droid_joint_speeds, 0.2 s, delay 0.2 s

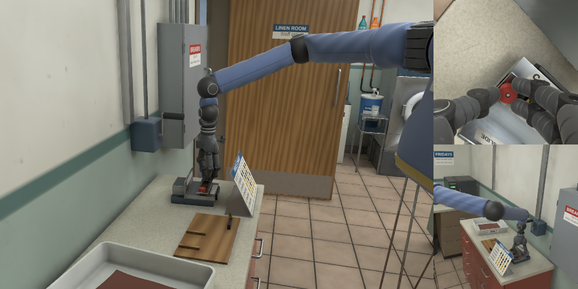R joints 85 69 -106 93 -69 -3 -6, 685 -615 85, 1 0 -100, -49 87 0, 13, tips 0 -18 176, 15 17 178, -15 18 178. Torso joints 907. Camera 676 745 650, -2 -95 -30, -100 1 3

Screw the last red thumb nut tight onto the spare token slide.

[-0.14, 0.00, 0.20, -0.01, -0.09, -0.07, 1.81, 1.00, 0.000, 0.000, 0.000, 0.000, 0.000, 0.000, 0.000, 0.000, 0.000, 0.000]
